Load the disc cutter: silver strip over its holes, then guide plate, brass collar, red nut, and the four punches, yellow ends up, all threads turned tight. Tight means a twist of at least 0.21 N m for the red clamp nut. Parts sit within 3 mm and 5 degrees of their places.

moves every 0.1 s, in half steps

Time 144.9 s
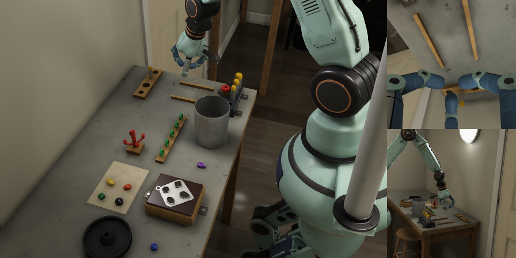C544 R492671501480596520410490458022t500481633i517510633m483509633e543544446

R400502551498484496500
R398504552487484484500
R401508552477486474500
R413520546477490474500
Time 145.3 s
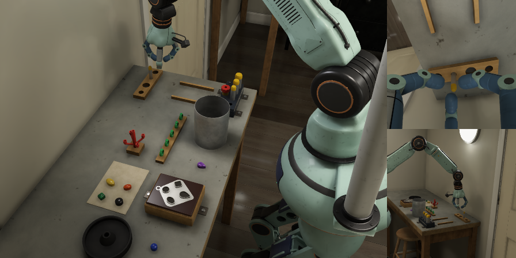C544 R471673511493600506414497450022t500481633i517510633m483509633e529559456

R432532535483492482500
R460538519491494491500
R486540508
R498530501
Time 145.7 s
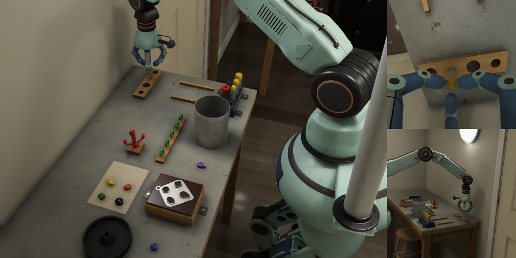C544 R464681515500600499415500447022t500481633i517510633m483509633e520576463

R500520500
hold
R500502500
hold
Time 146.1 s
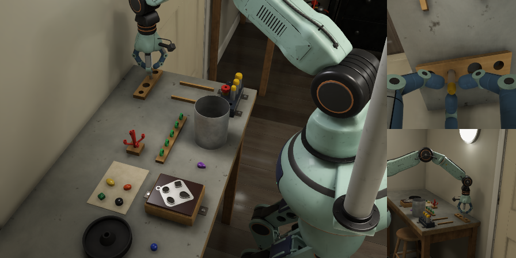C544 R464683515499600500415499447022t500481633i517510633m483509633e520577464

hold
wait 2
Rt500505500i495498500m504498500
hold
Rt500505500i495497500m504498500
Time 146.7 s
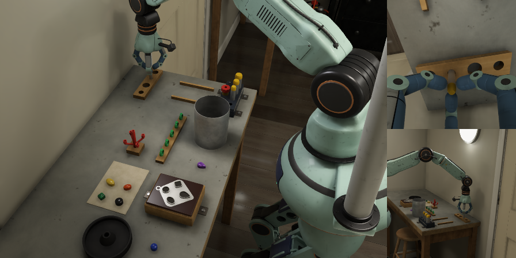C544 R464683515499600500415499447015t500485633i513508633m486508633e520577464

Rt500505500i495497500m504498500
Rt500504500i496497500m504498500
Rt500504500i495497500m504498500
Rt500501499i497498498m502499498
Rt500504496i493496494m507496494
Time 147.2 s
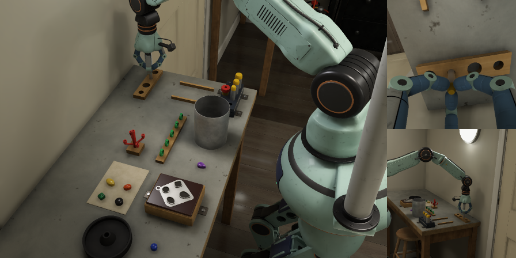C544 R464683515499600500415499447009t500488634i510506634m489506634e520577464

Rt500508493i489493489m511494490
Rt500509493i488493489m512493490
Ri489494491m511494492
Rt500508495
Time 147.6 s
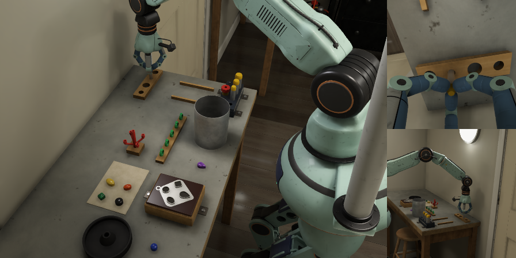C544 R464683515499600500415499447007t500489632i509505632m489506632e520577464

hold
hold
R500480500
R504458498
R518442488506504506500
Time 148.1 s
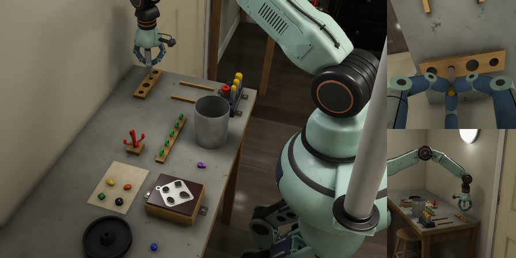C544 R465677514499600500415499447007t500489632i509505632m489506632e521575463

R539438476514506513500
R563446461521508522500
R581462448526512531500
R593478442522514527500
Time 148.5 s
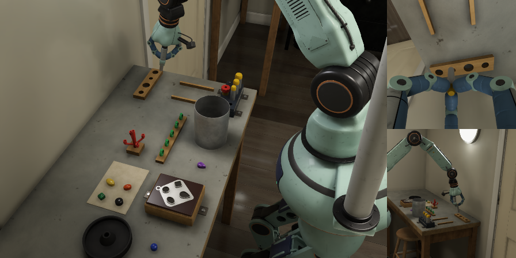C544 R478667506480596518412491453007t500489632i509505632m489506632e535551451

R597488440514514517500
R593494442503514505500
R590498444493514495500
R592500443488514491500
